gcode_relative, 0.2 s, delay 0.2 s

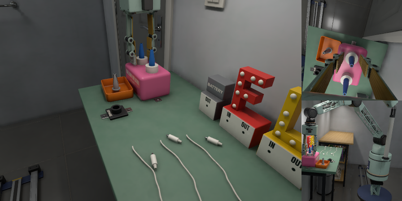R 754 618 123, 0 0 -100, 100 10 0, 60. Camera 469 -69 369, 36 78 -51, 90 -43 -1

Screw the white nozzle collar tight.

G91 G1 X-0.2 Y-0.2 Z28.4 A0.0 B0.0 C0.0 S89.7
